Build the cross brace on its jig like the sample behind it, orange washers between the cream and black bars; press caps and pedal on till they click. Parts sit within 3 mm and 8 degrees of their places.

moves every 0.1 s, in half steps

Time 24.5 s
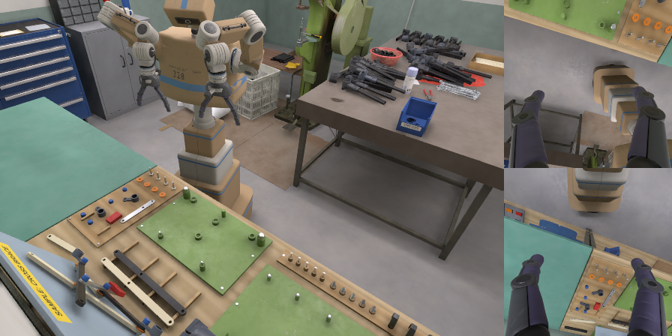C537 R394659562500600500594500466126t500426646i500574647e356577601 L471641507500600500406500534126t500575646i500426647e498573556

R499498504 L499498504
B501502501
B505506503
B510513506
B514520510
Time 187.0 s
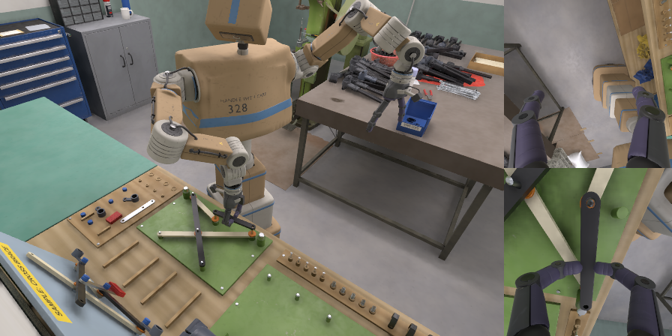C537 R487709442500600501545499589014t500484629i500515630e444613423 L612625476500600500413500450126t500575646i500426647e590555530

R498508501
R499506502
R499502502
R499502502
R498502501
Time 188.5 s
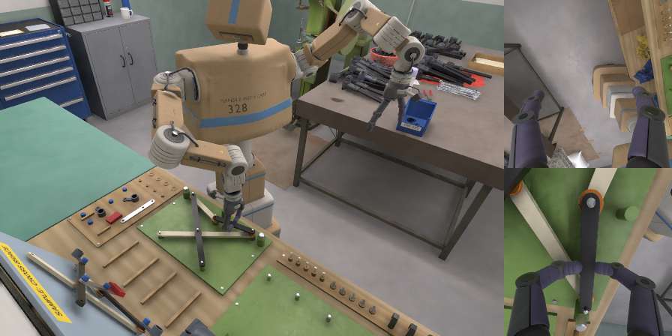C537 R487715442500600501544499590014t500484630i500515630e444617424 L612625476500600500413500450126t500575646i500426647e590555530

hold
R501500502
hold
hold
Rt500518488i500472480
Rt500507497i500489495
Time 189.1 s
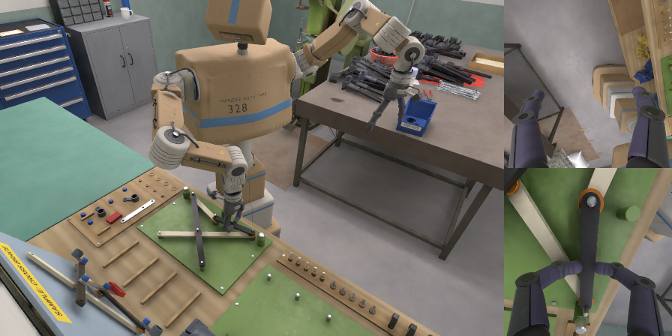C537 R487716442500600501545499590014t500484630i500515630e445618424 L612625476500600500413500450126t500575646i500426647e590555529

Rt500499500i500501500
Rt500497500i500503500
Rt500495500i500505500
Rt500493500i500507500
Rt500496500i500505500
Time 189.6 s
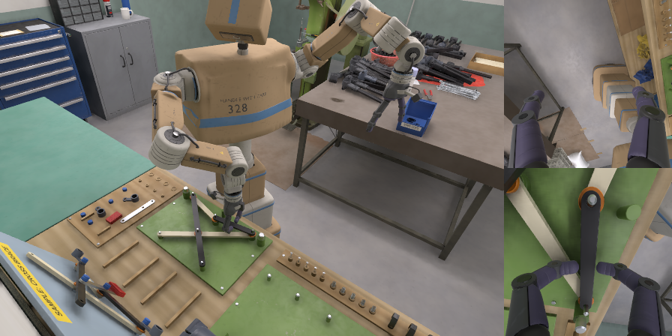C537 R487716442500600501544499590025t500478630i500520631e445618424 L612625476500600500413500450126t500575646i500426647e590555529

Ri500502500
Rt500501500
R498490501
R498480501
R499462502
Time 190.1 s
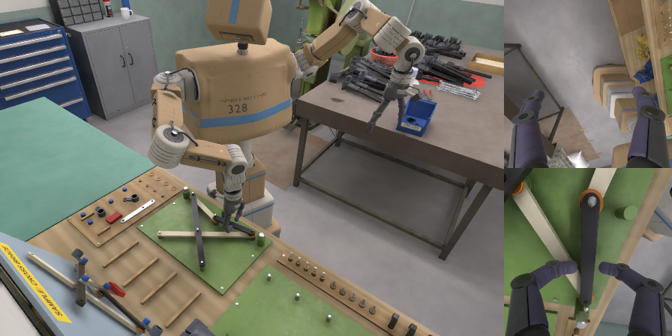C537 R487713442500600501545499590028t500478630i500522631e444617424 L612625476500600500413500450126t500575646i500426647e590555530

R499448502
R499440502
R499442502
R499456502
R498472501
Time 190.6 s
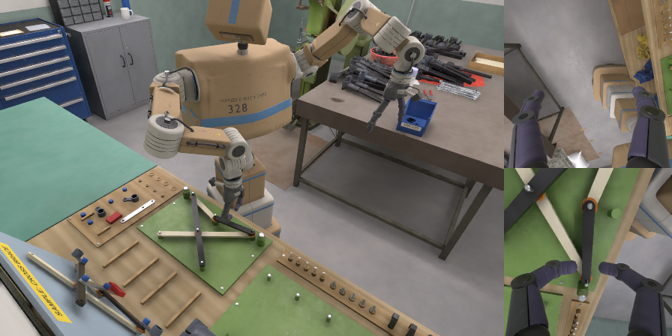C537 R487700442501600501544499590028t500478630i500522631e442608423 L612625476500600500413500450126t500575646i500426647e590555530

R498486501
hold
hold
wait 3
R499500502
hold
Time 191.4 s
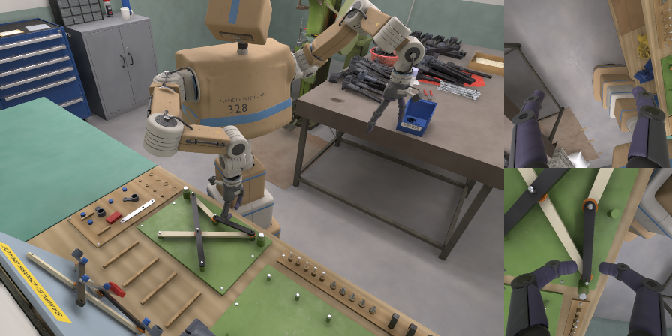C537 R487699442500600501544499590028t500478630i500522631e442607423 L612625476500600500413500450126t500575646i500426647e590555530

hold
hold
B500502495
B499508482
B498516465
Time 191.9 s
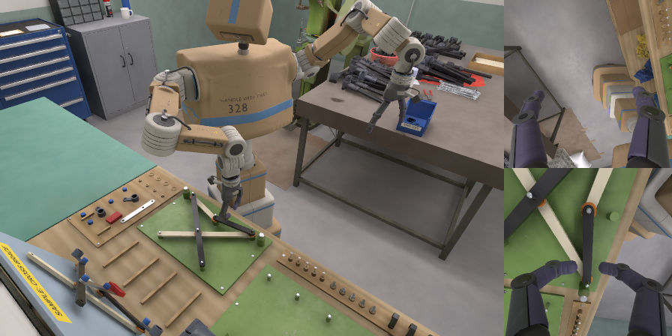C537 R485700443501600501548499588028t500478630i500522631e441607425 L611625473500600500412500453126t500575646i500426647e591555528

B497523450
B497528440
B497529437
B498526443
B498521453
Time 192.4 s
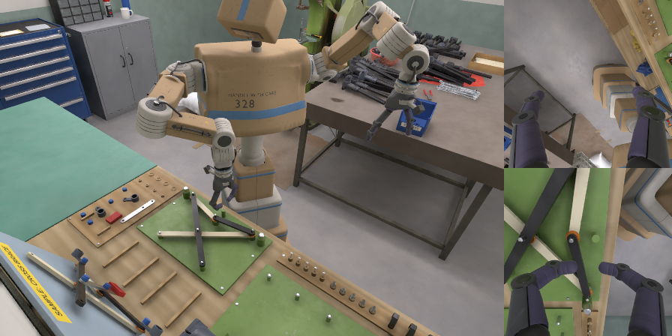C537 R478699454501600501565499576028t500478630i500522631e431607445 L608625457500600500404500473126t500575646i500426647e599555514

B498513471
hold
hold
hold
hold
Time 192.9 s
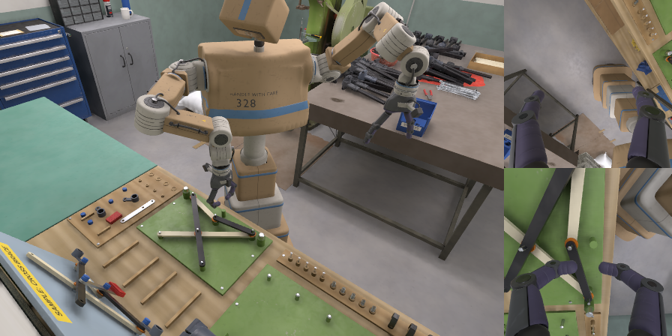C537 R477700455501600501568499574028t500478630i500522631e429607450 L607625454500600500403500476126t500575646i500426647e600555511

hold
hold
R499490503e496508500 L498490504e494496494
R499476503e492510502 L498476504e494482494
R498460501e490504504 L498460504e494466494
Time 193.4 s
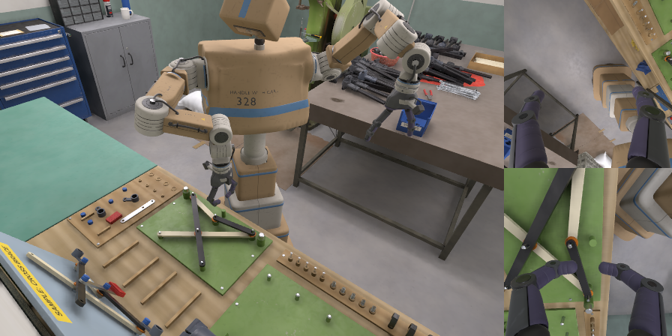C537 R477696456501600501568499574028t500478630i500522631e428608450 L607621454500600500403500476126t500575646i500426647e600553511

R498450501e493496504 L499450503e491460494
R498450504e496486505 L499450503e490460492
R499458503e499476503 L500458504e495464491
R501470502e503472501 L500470504e502470492
hold
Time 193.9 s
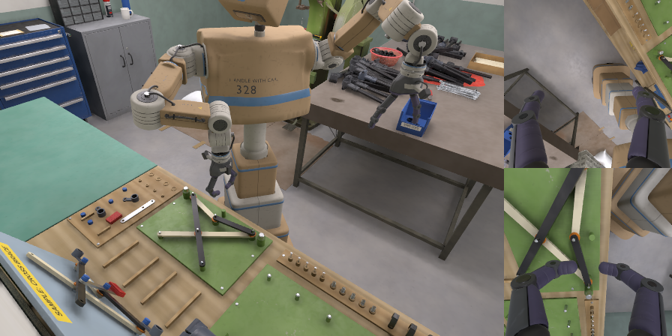C537 R477686455501600501568499574028t500478630i500522631e427604451 L607611454500600500403500476126t500575646i500426647e600542511

R499494503
hold
hold
L498496504
R498498504t500498500i500502500
